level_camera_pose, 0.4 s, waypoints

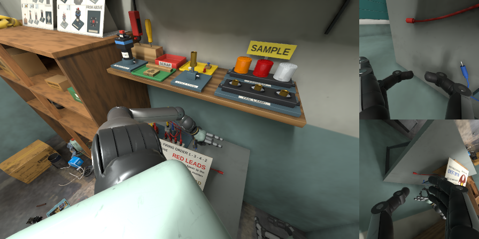R 321 618 84, -27 67 69, -95 -8 -30, 40, tips 0 -30 145, 23 28 147, 0 28 147, -23 28 147. L 181 694 499, 61 79 -8, -72 59 37, 20, tips 0 20 129, 23 -101 131, 0 -18 130, -23 -102 129. Base. Head 61 43. Camera 811, 0 68 73, 100 0 0
R580655271473567569405492470040t500500500i500500500m500500500r500500500 L545674375561579492428559537020t500500500i500500500m500500500r500500500 B500500500 E500500

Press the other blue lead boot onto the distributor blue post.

R580655271472567569405492470040 L548683375551586491444540573021i500499499m500499500r500501500 E499500
